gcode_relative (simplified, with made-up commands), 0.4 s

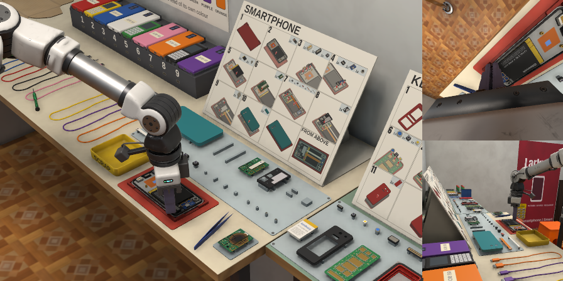R 628 -144 24, 1 0 -100, 73 69 0, 4. Camera -232 -897 949, 67 49 -56, 57 -82 -5

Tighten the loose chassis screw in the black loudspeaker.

G91 G1 X3.1 Y0.9 Z0.0 A0.4 B0.1 C-28.0 S5.2
